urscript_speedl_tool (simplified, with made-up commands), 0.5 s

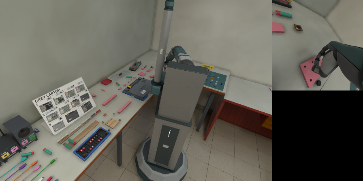R 411 901 1735, 0 100 0, 5 0 100, 4, tips 18 33 106, 19 59 108, 6 45 63. Base. Camera 1737, 3 58 81, 100 -5 0

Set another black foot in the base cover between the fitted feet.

speedl(in_tool([0.110, -0.125, -0.107, -0.03, 0.01, -0.15]), a=5)
rq_move(254)
set_thumb([0.000, 0.000, 0.000])
set_index([0.001, -0.002, 0.000])
set_middle([0.000, 0.000, 0.000])
set_base([0.000, 0.000, 0.000])
